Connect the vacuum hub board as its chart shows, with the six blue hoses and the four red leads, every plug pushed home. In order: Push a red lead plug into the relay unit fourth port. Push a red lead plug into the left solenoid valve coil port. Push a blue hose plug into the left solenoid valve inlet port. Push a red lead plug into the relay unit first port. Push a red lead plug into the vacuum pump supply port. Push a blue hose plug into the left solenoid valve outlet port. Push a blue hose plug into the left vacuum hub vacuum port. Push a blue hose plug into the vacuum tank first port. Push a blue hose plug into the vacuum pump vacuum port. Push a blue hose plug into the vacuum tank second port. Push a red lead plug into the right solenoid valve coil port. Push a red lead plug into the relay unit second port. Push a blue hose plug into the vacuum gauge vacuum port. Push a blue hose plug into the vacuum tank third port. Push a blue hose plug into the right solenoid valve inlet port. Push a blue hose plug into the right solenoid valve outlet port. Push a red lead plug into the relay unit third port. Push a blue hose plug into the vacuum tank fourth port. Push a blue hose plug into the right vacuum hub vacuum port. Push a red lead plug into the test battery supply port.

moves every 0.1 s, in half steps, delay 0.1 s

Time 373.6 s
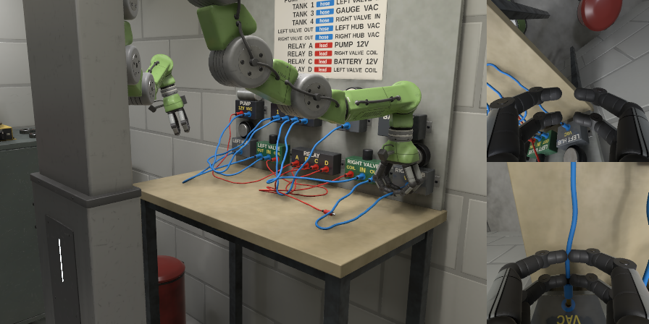C512 R605583538502600502430500571000t518493630i518508630m482509630r482491630e537515500 L447562664529596502493500600014t519515630i518485630m482485630r482515630e425517587

R483496480496500503500m500477483
R481498478t500513491i500479486m500481487r500520487
R486498484t500509495i500485491m500486492r500514492
R493496493t500507496i500487493m500489494r500512494
Rr500512493
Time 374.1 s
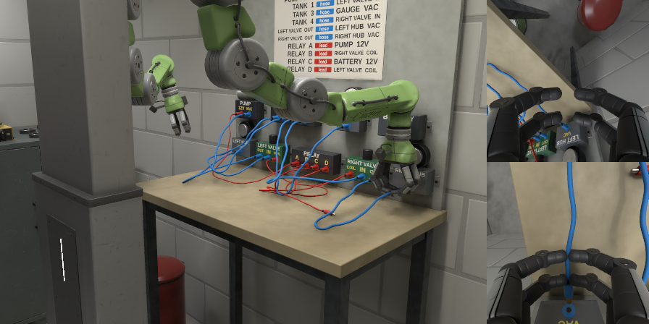C512 R603582536501600500430501571000t518492630i518508630m482509630r482491630e534517497 L448563665529596502492500600014t519515630i518485630m482485630r482515630e425517587

R500500500498500502500
Rt500508495m500488492
hold
hold
hold
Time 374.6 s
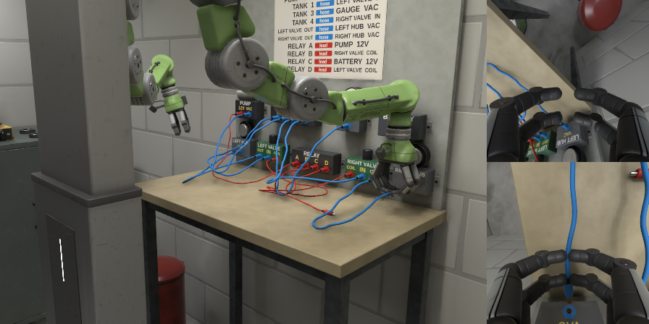C512 R603583536500600500430500571000t518492631i518508631m482509631r482491631e535516498 L448563665529596502493500600014t519515630i518485630m482485630r482515630e425517587

R504494499502500500500
R509490505
R513492508
R511498509
R511498509
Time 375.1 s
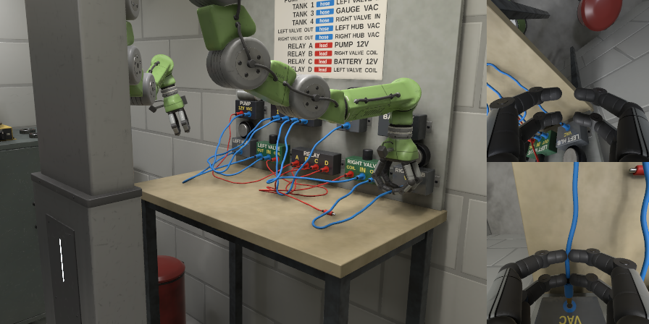C512 R604581537500600500430500571000t518492631i518508631m482509631r482491631e536515499 L447563664529596502493500600014t519515630i518485630m482485630r482515630e425517587

R509498509
R507500509504500497500
R507504509505500495500
Ri500486492m500487492r500514492
Rt500510494i500483490m500484490r500516490
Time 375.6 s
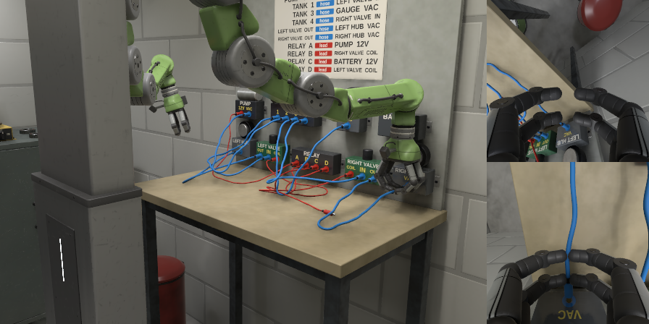C512 R606582539501600502430499571000t518492631i518508631m482509631r482491631e538515500 L447563664529596502493500600014t519515630i518485630m482485630r482515630e425517587

Rt500512492i500481488m500482488r500518488
Rt500513491i500479486m500480486r500520486
Rt500515489i500477483m500478484r500522484
Rt500516488i500475481m500476482r500524482
hold
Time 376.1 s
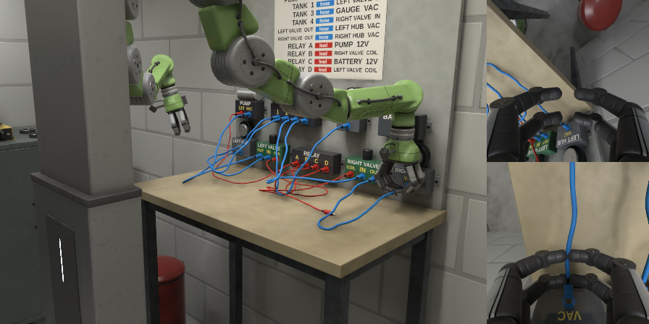C512 R606583539502600502430499571000t518492631i518508631m482509630r482491630e538515500 L448563664529596502493500600014t519515630i518485630m482485630r482515630e425517587

hold
R509490507501500496500
R515486510503500494500
R518486514503500496500r500524482
R522486515
R527484521
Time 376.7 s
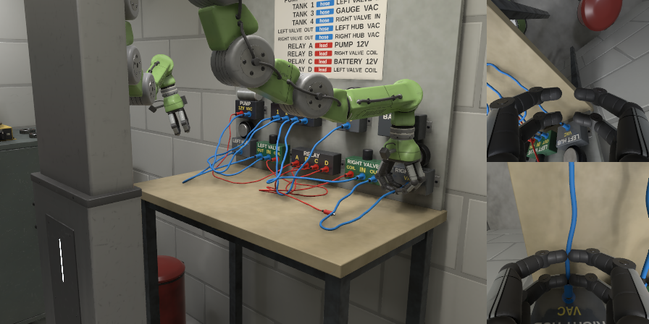C512 R607582540503600504430500572000t518493630i518508631m482508630r482491630e538515500 L447562664529596502493500600014t519515630i518485630m482485630r482515630e425517587

R531482524
R533482524t500516488
R538478527
R531482520
R522488513
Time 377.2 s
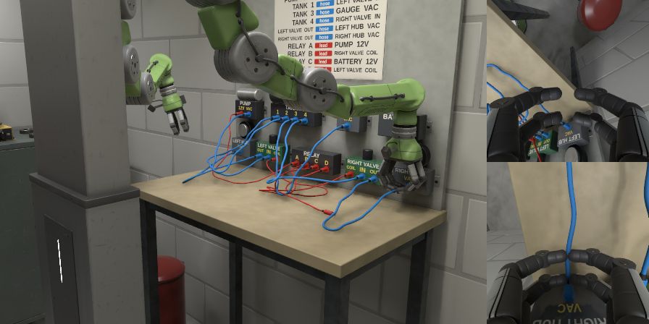C512 R608582541502600503430499572000t518493630i518508631m482509631r482491631e541513502 L447562663530595502493500600014t519515630i518485630m482485630r482515630e425517587

R511492505
R502496500
R500498498
hold
hold
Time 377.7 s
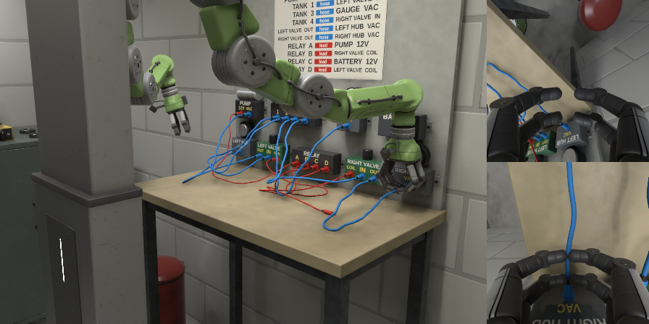C512 R608582541504600504430500571000t518493630i518508631m482508630r482491630e538515500 L448563665529596502492500600014t519515630i518485630m482485630r482515630e425517588

hold
R502494500t500512491i500481486m500482487r500519487
R500492500t500502497i500494495m500494495r500506495
R497488496t500494499i500505499m500505499r500496499
R488468487t500493500i500507500m500506500r500494500
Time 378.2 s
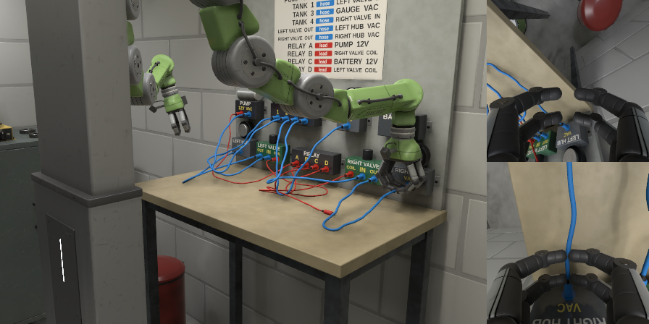C512 R608582541504600504430500571001t518491630i518508630m482509631r482490631e538515500 L448563664529596502493500600014t519515630i518485630m482485630r482515630e425517587

R471452476t500493500i500508500m500507500r500494500
R433460466500502500500t500497501i500504501m500504501r500496501
R401478467498510502500m500501500r500499500
R381500483499534504500t500501500
R377514502497560506500t500501500i500499500
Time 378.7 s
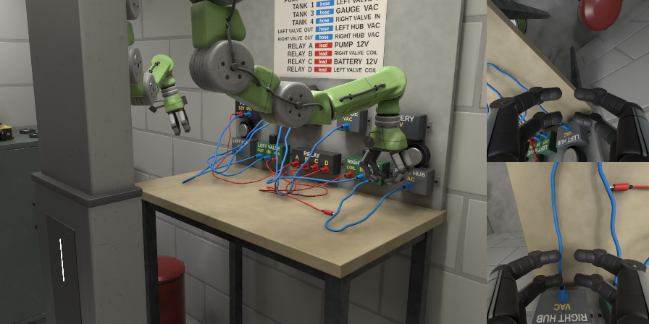C512 R593574534505600504434500575015t518484631i518516631m482515630r482485630e526519494 L447563664529596502493500600014t519515630i518485630m482485630r482515630e425517587

R385522513497576506500
R397522518499580506500
R409522516499582506500
R421518512501582504500
R437518512501582504500
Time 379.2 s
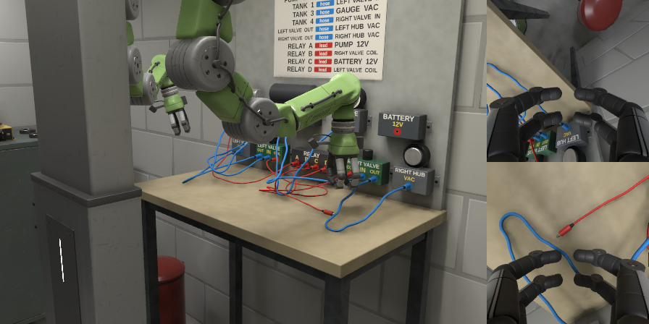C512 R567579538502600500496500600014t518485631i518515631m482515630r482485630e508527488 L448563665529596502493500600014t519515630i518485630m482485630r482515630e425517587

R451518513501582504500
R463518511501580504500
R471518510502576502500e489506495
R481524507502562502500
R486528504502546500500
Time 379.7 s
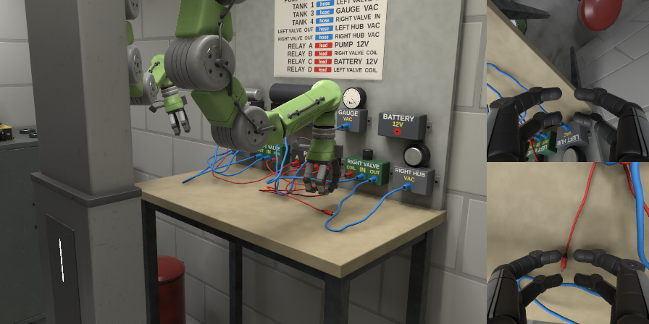C512 R556583541501600500561500579014t518485631i518515631m482515630r482485630e503531486 L448563665529596502493500600014t519515630i518485630m482485630r482515630e425517587

R492520501502524500500
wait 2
R499498496500500500500
hold
R500504498t500499500i500501500m500501500r500499500
R500524500500502500500
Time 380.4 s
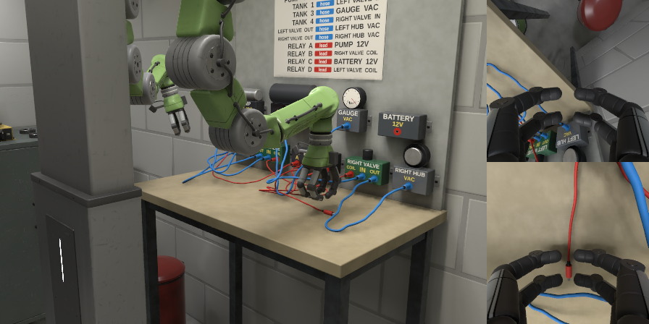C512 R554587541500600500573500569014t518485631i518515631m482515630r482485630e502533485 L447563664529596502493500600014t519515630i518485630m482485630r482515630e425517587

R500546500
R500550498500502500500
R500540498
R500522498
hold
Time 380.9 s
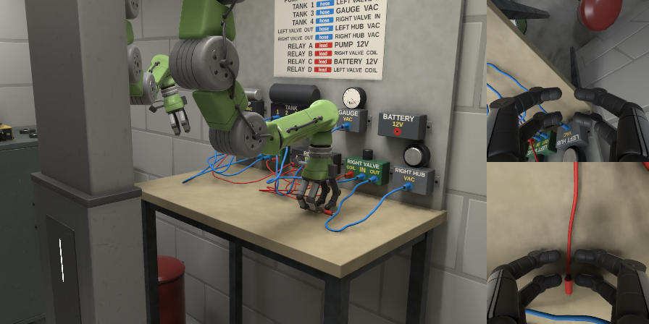C512 R554596542500600499573500568016t518484631i518516631m482516630r482484630e502534485 L448563665529596502493500600014t519515630i518485630m482485630r482515630e425517587

hold
hold
R499504496t500503500i500498500m500498500r500502500
R501504496t500505500i500495500m500495500r500505500
hold
Rt500503501i500496501m500496501r500504501
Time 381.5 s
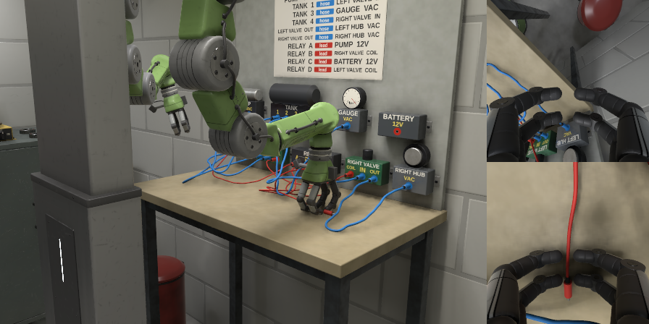C512 R555597542500600500573500568011t518487630i518514630m482514630r482486630e502535485 L447563664529596502493500600014t519515630i518485630m482485630r482515630e425517587

Rt500503501i500496501m500496501r500504501
Ri500496501m500495501r500500501
Rt500503500i500495500m500495500
Rt500504500i500495500m500501500
Rt500504500i500494500
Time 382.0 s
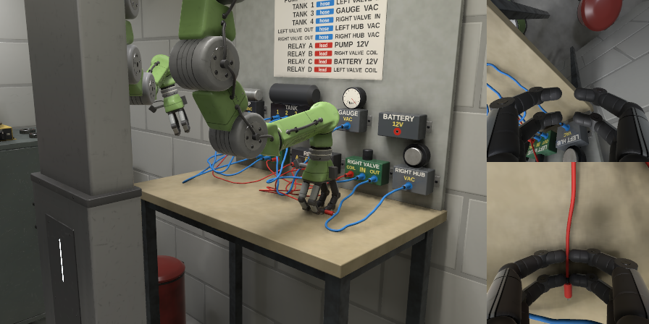C512 R555597542501600500573499568001t518491631i518509631m482509631r482489631e502535485 L447563664529596502493500600014t519515630i518485630m482485630r482515630e425517587

Rt500502498i500495497m500495497r500505497
Rt500508493i500485490m500484490r500515491
Rt500514489i500477483m500477484r500522485
Rt500516489i500476482m500476483r500523484
R497502494t500515490
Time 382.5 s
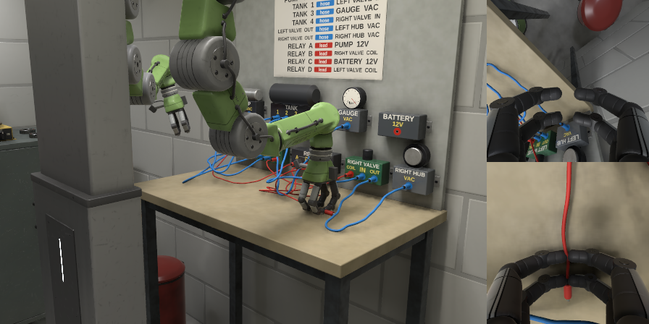C512 R555597542500600500573500568000t518493629i518507630m482507629r482491629e502535485 L447563665529596502493500600014t519515630i518485630m482485630r482515630e425517587

R496498497
R489478508
R484452516m500478484
R504420512500498500500
R532398498500490500500
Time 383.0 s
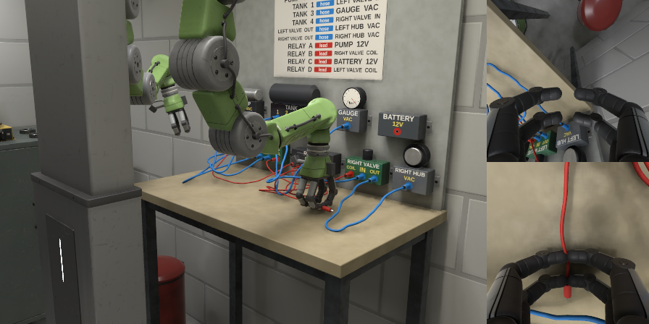C512 R553593543501600500573500568000t518493629i518507629m482506629r482491629e502534485 L448563664529596502493500600014t519515630i518485630m482485630r482515630e425517587

R556390482500466502500
R565396471500440502500
R567406469500424500500
R561418470500418500500
R553430473498416500500
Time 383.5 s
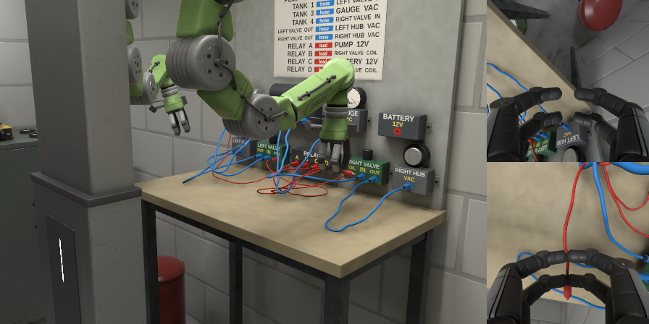C512 R565567540500600501544499590000t518493629i518507629m482506629r482491629e510524490 L447563665529596502493500600014t519515630i518485630m482485630r482515630e425517587

R547442476498416500500
R542452482500418498500
R538460485500420500500
R531470488500434500500
R523480491500450498500e515468504 Le500502502
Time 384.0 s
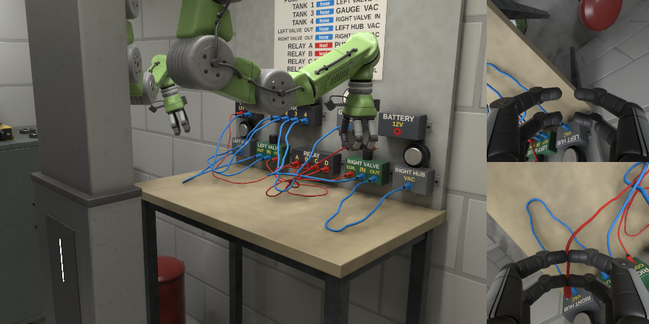C512 R578553536500600500473500596000t518493629i518507629m482506629r482491629e517512492 L447563664529596502493500600014t519515630i518485630m482485630r482515630e425517587

R513490494500472498500e508482503
hold
hold
hold
R498498498500500500500
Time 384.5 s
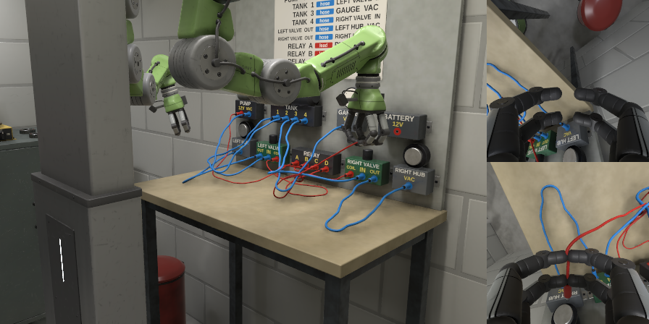C512 R581550535500600500451500587000t518493629i518507629m482506629r482491629e519508493 L447563664529596502493500600014t519515630i518485630m482485630r482515630e425517587

hold
R506492499500492500500
R521482503500478500500
R538472513500468500500
R552472525500464500500
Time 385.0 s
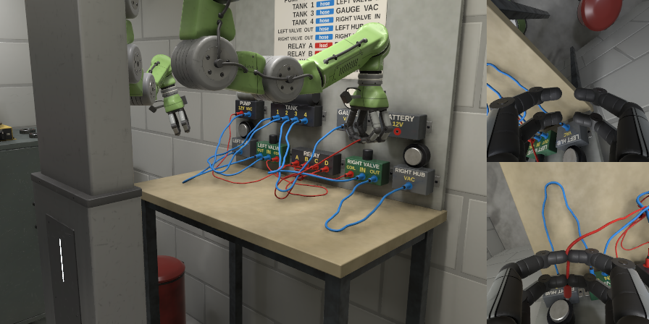C512 R584548536500600500443500582000t518493629i518507629m482506629r482491629e521506494 L447563664529596502493500600014t519515630i518485630m482485630r482515630e425517587

R555480531500470500500
R547494532500484500500
R531502524502494500500
R513502510
hold
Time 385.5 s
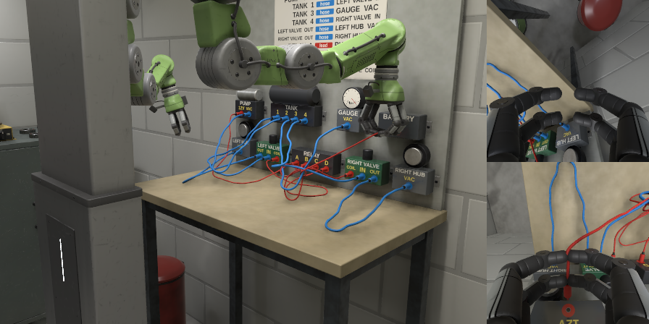C512 R595546544499600500430500571000t518494629i518507629m482506629r482491629e532500501 L448563665529596502493500600014t519515630i518485630m482485630r482515630e425517587

hold
hold
hold
hold
hold
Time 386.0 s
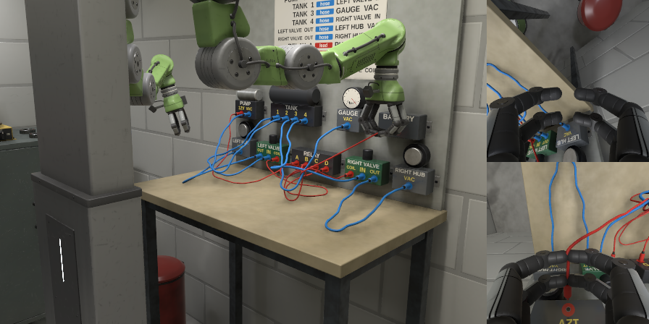C512 R595546544500600500430500571000t518494629i518507629m482506629r482491629e532500501 L447563664529596502493500600014t519515630i518485630m482485630r482515630e425517587

hold
R504496503
R509494509
R511496511500502500500
R511500511
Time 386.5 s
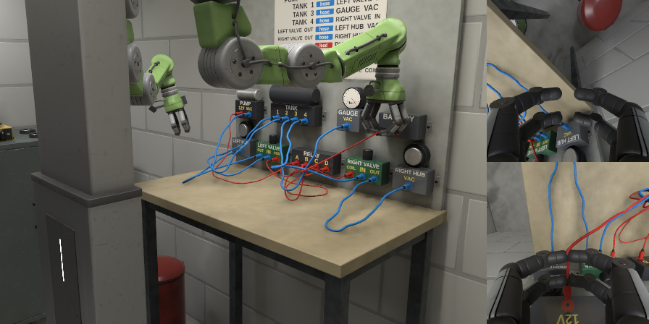C512 R596545545500600500430500571000t518494629i518507629m482506629r482491629e533499502 L447563664529596502493500600014t519515630i518485630m482485630r482515630e425517587

R513498508500500498500
R511498509
R509500505
R506502501
R504500499
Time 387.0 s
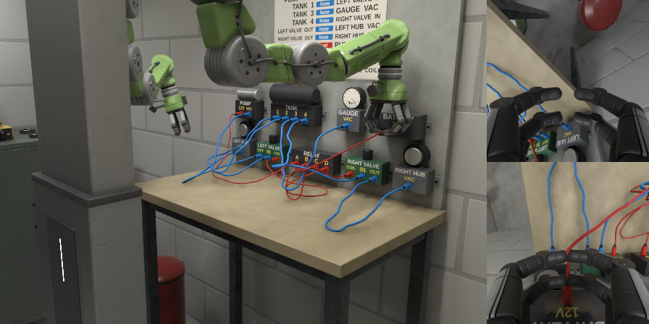C512 R599546548500600500430500572000t518494629i518507629m482506629r482491629e536498505 L447563664529596502493500600014t519515630i518485630m482485630r482515630e425517587

hold
hold
R508498503
R513496508
R518494512
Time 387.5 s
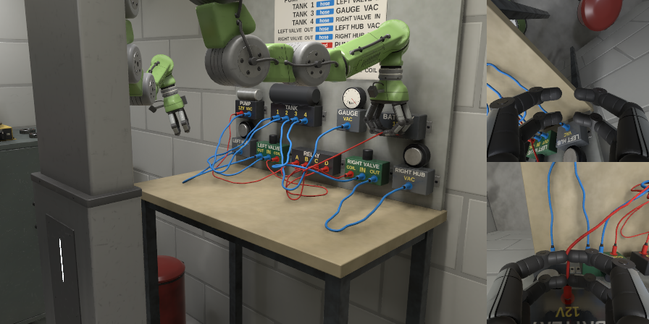C512 R599546548500600500430500572000t518494629i518507629m482506629r482491629e537498505 L447563664529596502493500600014t519515630i518485630m482485630r482515630e425517587

R518494512
R520492515
R525492519
R520492513
R513494506
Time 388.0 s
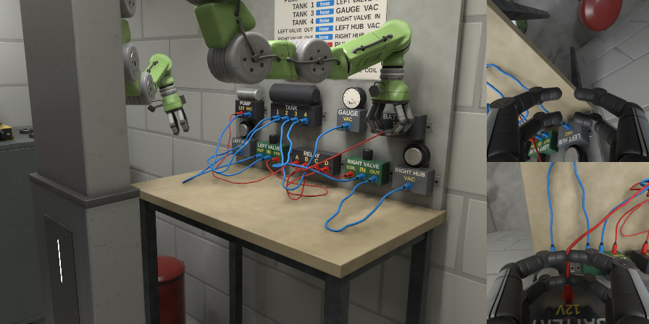C512 R600546549500600500431500572000t518494629i518507629m482506629r482492629e539497507 L446562663530595502493500600014t519515630i518485630m482485630r482515630e425517587

R504496501m500477483
R499498496
R497498496
hold
hold
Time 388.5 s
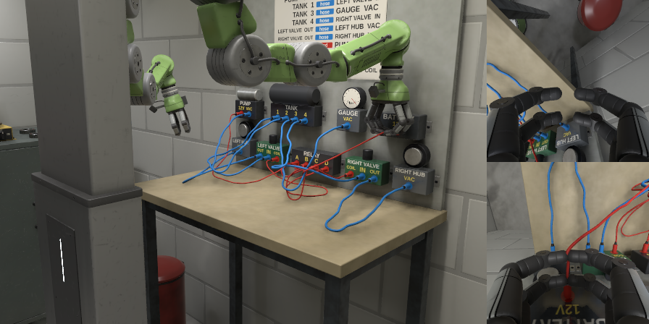C512 R600546549501600500430501572000t518494629i518507629m482506629r482491630e537498506 L448563665529596502492500600014t519515630i518485630m482485630r482515630e425517588

Rm500478483
R500496498t500509494i500484489m500484489r500516489
R500494498t500499499i500497497m500498497r500504497
R497490494t500492501i500507501m500507501r500495501
R486470486t500492501i500509501m500509501r500494501
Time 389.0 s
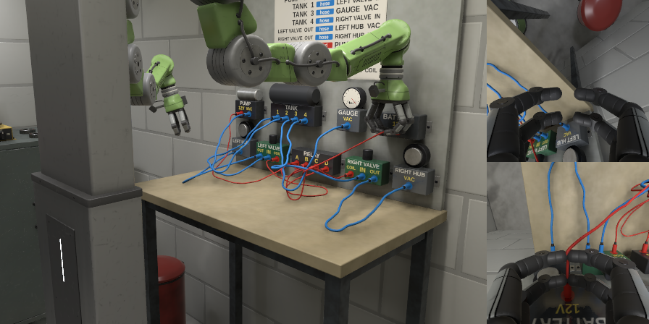C512 R600545549501600500430500572000t518492629i518507629m482507630r482490630e537498505 L448563665529596502493500600014t519515630i518485630m482485630r482515630e425517587

R476456471500498500500t500493501i500509501m500509501r500493501
R473468437504486497500t500498501i500505500m500504501r500497501
R481494404507472495500i500501500m500501500r500499500
R503528389511462492500i500499500e465532432
R527552387515458490500e473536437
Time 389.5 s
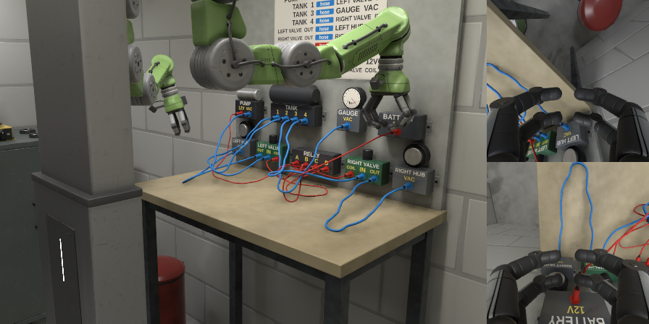C512 R596540535504600504421500562016t518485631i518517631m482516631r482485631e531499497 L447563664529596502493500600014t519515630i518485630m482485630r482515630e425517587

R540566390517458490500e484538442
R542566392517458490500i500499500e495536446 Le502494502
R540564392517458492500
R538560394517458494500
R530550409515462494500
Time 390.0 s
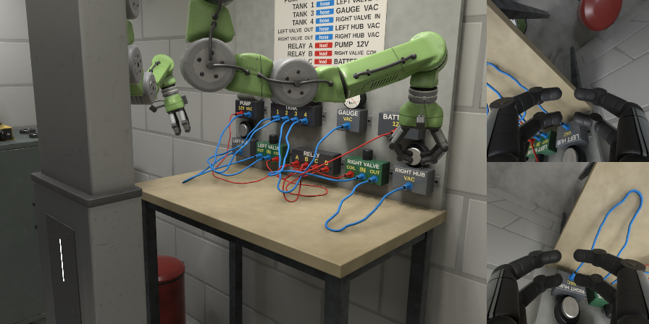C512 R607556508506597522404500528014t518485631i518515631m482516631r482485631e528507482 L448563664529596502493500600014t519515630i518485630m482485630r482515630e425516587

R524536434511470494500
R511520464506482497500
R502506488
hold
hold
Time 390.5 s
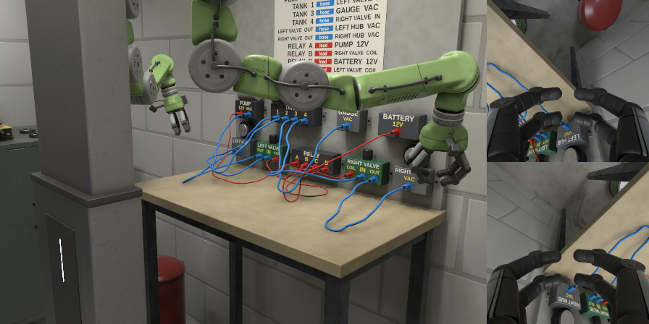C512 R612563497503595530400500510014t518485631i518515631m482516631r482485631e533508475 L448563664529596502493500600014t519515630i518485630m482485630r482515630e425516587

hold
hold
R498498498
hold
R498498498
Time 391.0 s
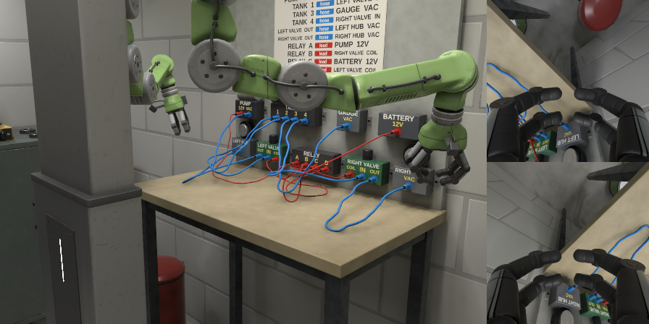C512 R611563497503596529400500510014t518485631i518515631m482516631r482485631e533508475 L448563664529596502493500600014t519515630i518485630m482485630r482515630e425517587

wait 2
L490492473499498496500
L482482444501494492500
L475472415502492488500
L473466401502492486500
L474470409500492486500
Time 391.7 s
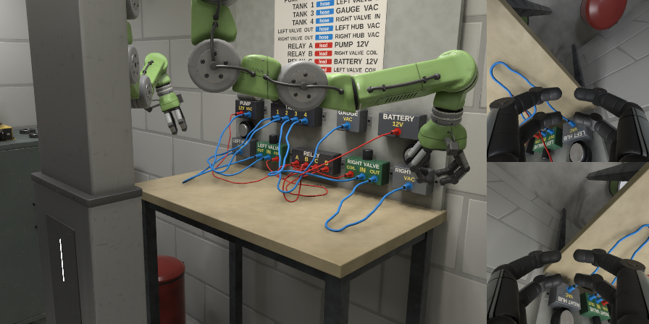C512 R611563497503596529400500510014t518485631i518515631m482516631r482485631e532508475 L445560655534594504489499599014t519515630i518485630m482485630r482515630e423519577

L481478432500494488500
L489490463
hold
hold
hold
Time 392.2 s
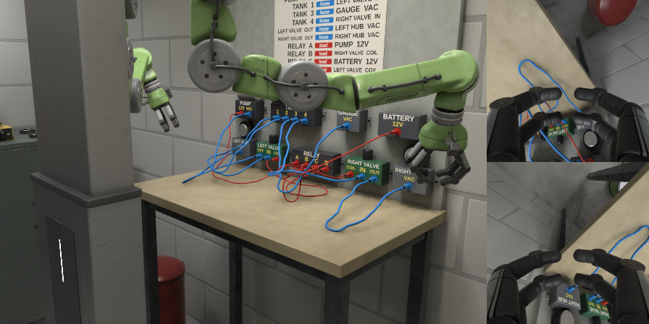C512 R611563496503596529400500510014t518485631i518515631m482516631r482485631e533508475 L442555640540591507485499599014t519515630i518485630m482485630r482515630e421520562

L498498498
hold
L496498497
hold
hold
